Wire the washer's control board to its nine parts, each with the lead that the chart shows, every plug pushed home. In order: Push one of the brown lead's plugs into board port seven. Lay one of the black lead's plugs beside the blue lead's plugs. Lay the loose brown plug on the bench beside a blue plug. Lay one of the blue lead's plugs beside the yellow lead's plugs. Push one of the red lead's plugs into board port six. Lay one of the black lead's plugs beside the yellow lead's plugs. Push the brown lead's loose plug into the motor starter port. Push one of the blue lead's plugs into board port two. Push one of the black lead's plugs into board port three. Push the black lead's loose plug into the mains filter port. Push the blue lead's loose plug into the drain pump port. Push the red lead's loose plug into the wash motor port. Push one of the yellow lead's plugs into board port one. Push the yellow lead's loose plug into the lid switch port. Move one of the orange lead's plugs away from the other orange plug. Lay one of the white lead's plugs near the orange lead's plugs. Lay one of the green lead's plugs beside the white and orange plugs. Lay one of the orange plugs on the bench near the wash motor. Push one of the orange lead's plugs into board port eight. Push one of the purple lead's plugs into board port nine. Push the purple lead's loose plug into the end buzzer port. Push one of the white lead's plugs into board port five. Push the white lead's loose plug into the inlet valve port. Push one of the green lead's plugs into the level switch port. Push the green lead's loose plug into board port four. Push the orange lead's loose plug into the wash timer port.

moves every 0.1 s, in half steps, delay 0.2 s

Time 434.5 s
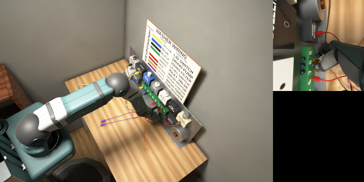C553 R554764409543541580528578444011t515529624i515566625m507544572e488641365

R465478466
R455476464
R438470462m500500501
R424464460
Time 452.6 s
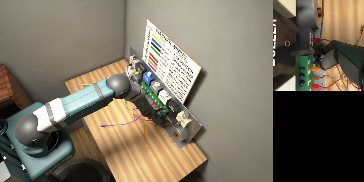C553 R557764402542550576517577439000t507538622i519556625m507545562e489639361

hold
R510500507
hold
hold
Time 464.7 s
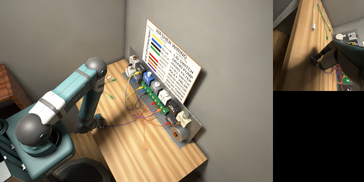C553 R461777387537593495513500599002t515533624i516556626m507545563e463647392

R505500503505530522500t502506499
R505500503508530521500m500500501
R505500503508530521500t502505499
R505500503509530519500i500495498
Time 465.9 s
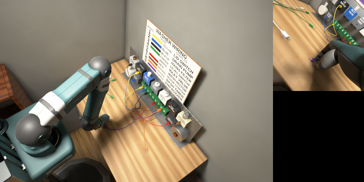C553 R462777388493599508573500568002t515533624i516556626m507544565e469643387

R504502497518530513500
R504502497521530512500
R504502497521530512500
R504502495522530510500
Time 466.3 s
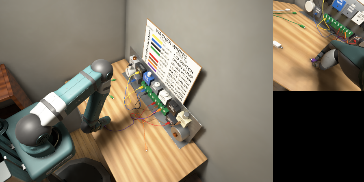C553 R463777388487596523586500551002t515533624i516556626m507544565e471647386

R504504495524528509500
R502504496524528509500
R500504496527526508500
R501504494528526506500
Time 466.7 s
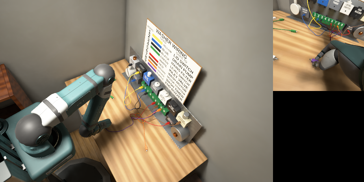C553 R463777388486590541595500532002t516533624i516556626m507544565e472653386

R501504494528524506500
R501504494531522506500
R500506496531522504500
R500506496534520503500
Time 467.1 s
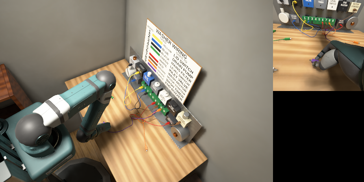C553 R464777388491579561599500514002t516533624i516556626m507544565e473664385

R502506496532518502500
R500508496529514500500
R499508497521508499500
R499508497512504499500
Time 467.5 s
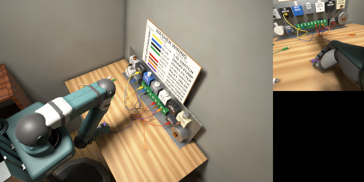C553 R464778388498563578600500502002t516533624i516556626m507544565e472676383

R501506498
hold
R500504500
hold
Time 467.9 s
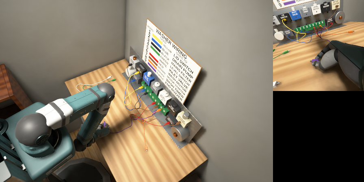C553 R464778387500558581600500500002t517533624i516556626m507544565e471680382

hold
Rt499512496i502489496m500500501
Rt500521492i504481492
Rt501526489i505476488m500500499
R502498501499500502500i501475488m500500498
R504482502498502504500i497475487m500500498
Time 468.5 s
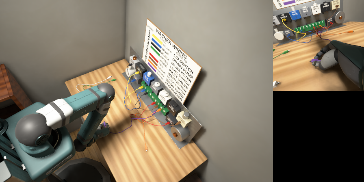C553 R464779387500558581600500500000t516535624i524555626m507544566e471680382

R507460503498504508500t504523491i503475488m500500498
R519434511500510520500t505524490
R529418518502518534500
R537408524501524540500
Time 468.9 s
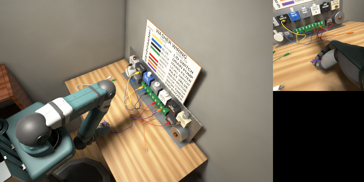C553 R465773388499559581600505498000t514535624i516556626m507545564e472675383

R539402525500526542500
R541400526498528541500
R541402526498528541500
R542400524497528539500
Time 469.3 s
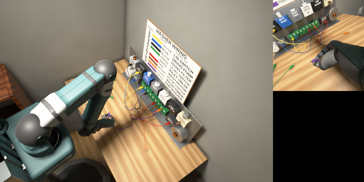C553 R474751394496557582591537479000t515535624i516556626m507545563e473632380

R542400520496530536500
R542398513496530531500
R546398506496528527500
R546400497496528522500
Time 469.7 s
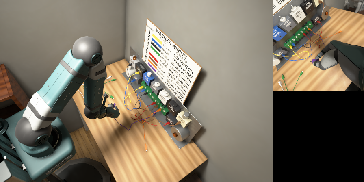C553 R482730398499557582571558460000t515535624i516556626m507545563e460597365

R546400491497526521500
R548400487497526516500
R547402485498524514500
R551402482498524514500
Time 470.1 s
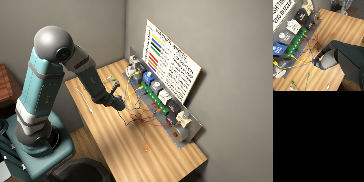C553 R492709396507559580553566447000t515535624i516556626m507545563e444579346

R551402482497522512500
R552402483497522512500
R552404483499522513500
R552410484499522511500
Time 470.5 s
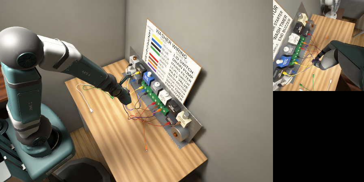C553 R502688392514562577536569438000t515535624i516556626m507545563e432573333

R548418487498520510500
R537436491498514508500
R526454492499510506500
R513476495
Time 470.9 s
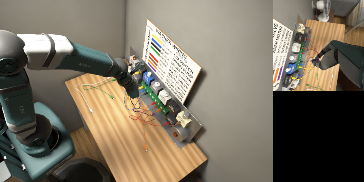C553 R511673389520564575523571433000t515535624i516556626m507545563e428572330

R505492498500502500500
hold
hold
hold
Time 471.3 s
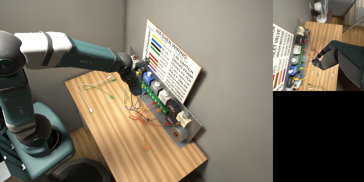C553 R513668389522564574519571432000t515535624i516556626m507545563e427572329

hold
hold
hold
hold
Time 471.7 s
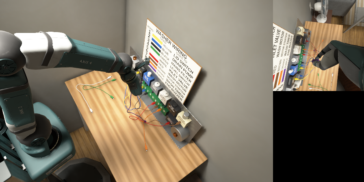C553 R513668389522564574520571432000t516535624i516556626m507545563e427572329

hold
hold
hold
hold
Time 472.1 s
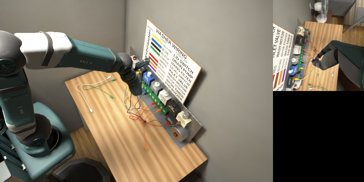C553 R513668389522564574520571432000t516535624i516556626m507545563e427572329

hold
hold
hold
hold
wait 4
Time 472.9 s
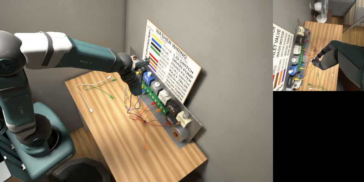C553 R513668389522564574520571432000t516535624i516556626m507545563e427572329

hold
R500496500
R503492499
R503490499
R503488499
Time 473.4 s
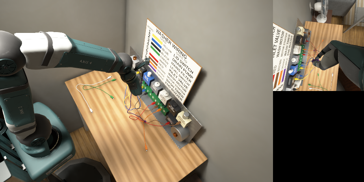C553 R513668389522564574520571432000t516535624i516556626m507545563e427572329

R502488501
R502488501
R504488502
R504488500
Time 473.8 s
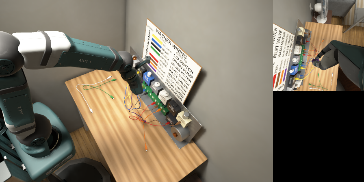C553 R514666388522564574520571432000t516535624i516556626m507545563e426572328

R503488499
R503488499
R503488499
R502488501500502500500
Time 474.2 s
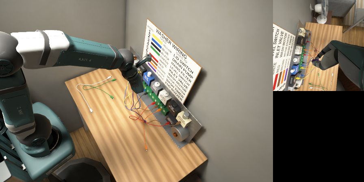C553 R514663389522564574520571432000t516535624i516556626m507545563e426572328

R502488501
R502488501
R503488499
R503488499
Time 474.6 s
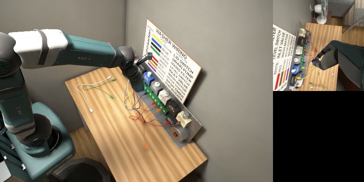C553 R515661389522564574519571432000t516535624i516556626m507545563e425571327

R503488499
R502488501
R504488502
R504488502
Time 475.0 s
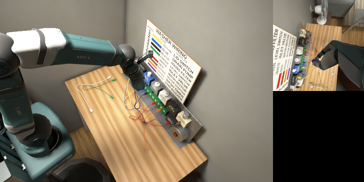C553 R515658388522564573519571432000t516535624i516556626m507545563e424571327

R503490499
R503490499
R503488499
R502488501
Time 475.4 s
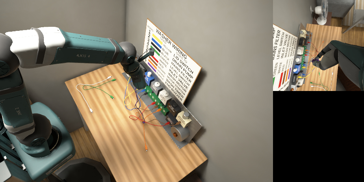C553 R516656388522564573519571432000t516535624i516556626m507545563e424571327

R502488501
R503488499
R503488499500502500500t502524491i505474488
R503488499
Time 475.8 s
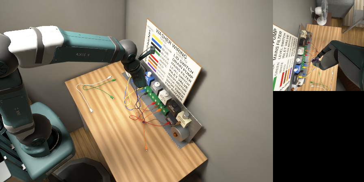C553 R516654389522564573519571432000t516535624i516556626m507545563e424571327

R502488501
R502488501
R504488502
R503488499
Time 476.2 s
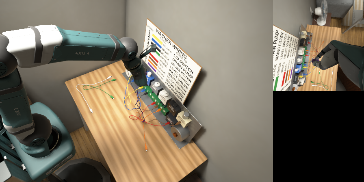C553 R517651388523564573518571432000t515535624i516555626m507545563e423571326

R503488499
R503488499
R503488499
R503488499
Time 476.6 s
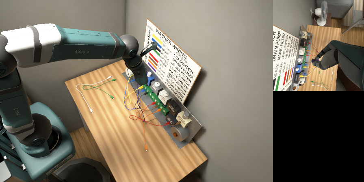C553 R517648388523564573518571432000t515535624i516555626m507545563e423571326

R502488501
R502488501
R504488502
R504488500
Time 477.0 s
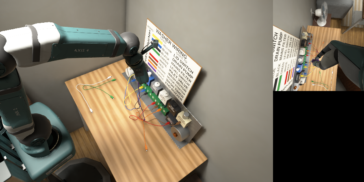C553 R518646388523564573518571432000t515535624i516555626m507544563e423571326

R503488499
R503488499
R503488499500502500500
R503488499
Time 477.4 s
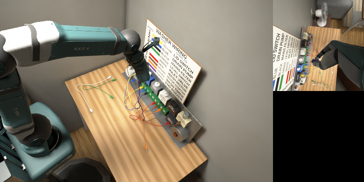C553 R519643388523564573518571432000t515535624i516555626m507544563e423571326

R502488501
R502490501
R503490499
R503488499
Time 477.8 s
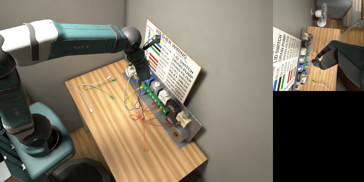C553 R519641388524564573518571432000t515535624i516555626m507544563e423571326

R503488499
R502488501t504525490
R502488501
R504488502
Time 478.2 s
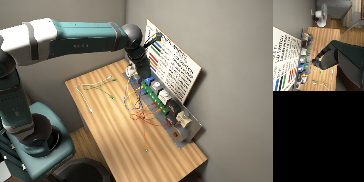C553 R520639388524564573518571432000t515535624i516555626m507544563e423571326

R504488500
R503488499
R503488499
R503488499
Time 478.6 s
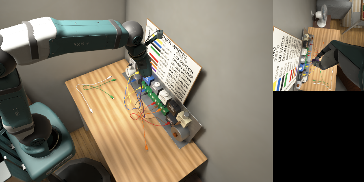C553 R520636389524564573518571432000t515535624i516555626m507544563e423571326

R502488501
R502488501
R503488499
R503488499
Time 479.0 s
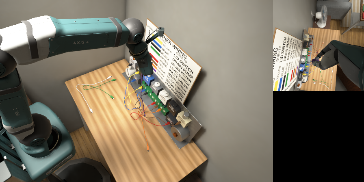C553 R521634388524564573518571432000t515535624i516555626m507544563e423571326

R502488501500502500500
R502488501
R503488499
R503488499
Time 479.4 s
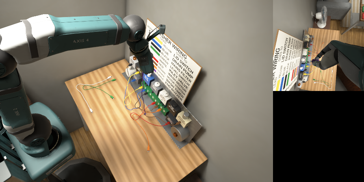C553 R521631388524564573517571432000t515535624i516555626m507544563e423571326

R503490499
R502490501
R502494501
hold
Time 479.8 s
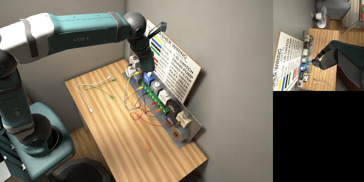C553 R522629388524564573517571432000t515535624i516555626m507544563e424571326

hold
hold
hold
hold
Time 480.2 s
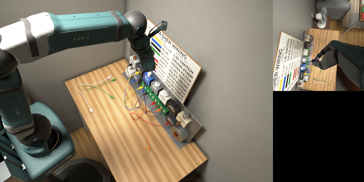C553 R522628388524564573517571432000t515535624i516555626m507544563e424571326

hold
hold
hold
hold
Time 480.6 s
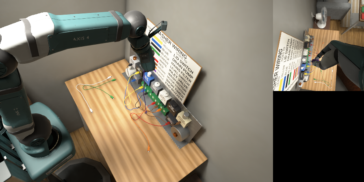C553 R522628388524564573517571432000t515535624i516555626m507544563e424571326

R508492488500504500500
R514484476500506500500
R517480468500508500500
R520478467500508500500
R519478469499508502500
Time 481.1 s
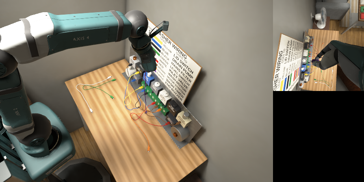C553 R523627386526564572516571431000t515535624i516555626m507544563e424571326

R519480469499510502500
R522480468500510500500
R521480465500508500500
R520478467500508500500
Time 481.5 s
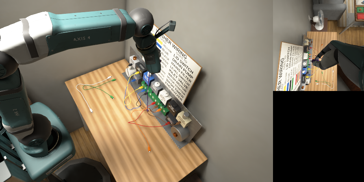C553 R528622379531564570510571430000t515535624i516555626m507544563e425571326

R520480467500508500500
R519482469500508500500
R517484473500506500500
R510490483500504500500
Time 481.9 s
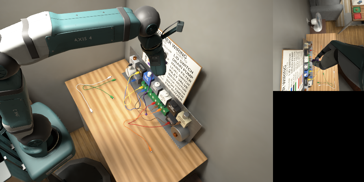C553 R532618373534564568507571430000t516535624i516555626m507544563e426571326

hold
hold
hold
hold
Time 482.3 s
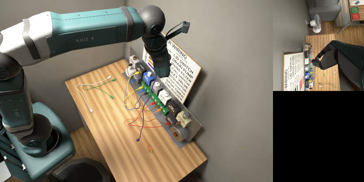C553 R534616369536565567504571430000t516535624i516555626m507544563e427572326

hold
hold
hold
hold
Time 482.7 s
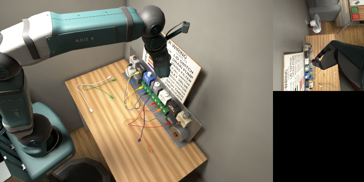C553 R534616369536564567504571430000t516535624i516555626m507544563e427572326

hold
hold
hold
hold
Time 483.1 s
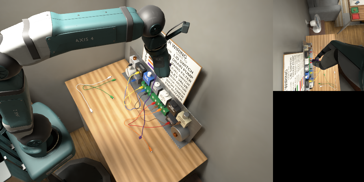C553 R534616369536564567504571430000t516535624i516555626m507544563e427572326

hold
hold
hold
hold
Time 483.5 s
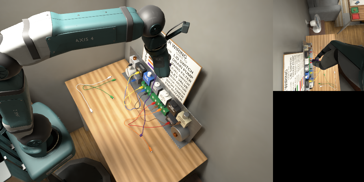C553 R534616369536564567504571430000t516535624i516555626m507544563e427572326

hold
hold
hold
hold
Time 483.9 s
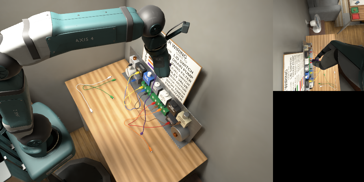C553 R534616369536564567504571430000t516535624i516555626m507544563e427572326

hold
hold
hold
hold
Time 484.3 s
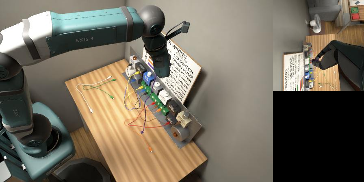C553 R534616369536564567504571430000t516535624i516555626m507544563e427572326

hold
hold
hold
hold
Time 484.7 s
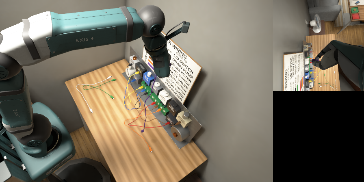C553 R534616369536564567504571430000t516535624i516555626m507544563e427572326

hold
hold
hold
hold
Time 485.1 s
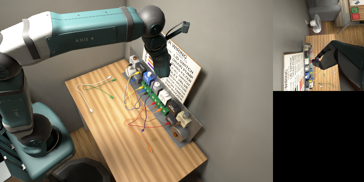C553 R534616369536564567504571430000t516535624i516555626m507544563e427572326

hold
hold
hold
hold
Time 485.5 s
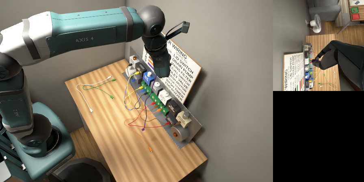C553 R534616369536564567504571430000t516535624i516555626m507544563e427572326

hold
hold
hold
hold
